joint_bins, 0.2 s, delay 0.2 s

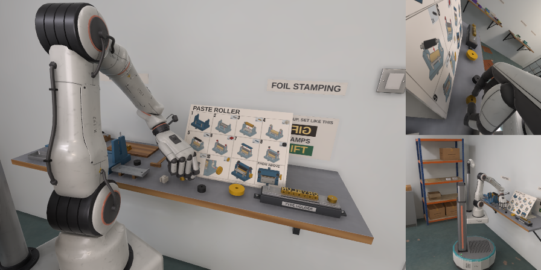R joints -28 2 127 -61 89 108, 432 47 17, 1 -2 -100, -1 -100 2, 8, tips 24 44 155, 26 84 157, 9 62 92, -14 58 82, -31 58 75. Torso joints 355. Base. Camera -119 -447 452, 76 56 -33, 60 -80 2

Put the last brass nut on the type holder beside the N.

137 112 134 122 116 103 0 128 128 128 128 128 128 128 128 128 128 129 128 128 128 128 128 128 128 128
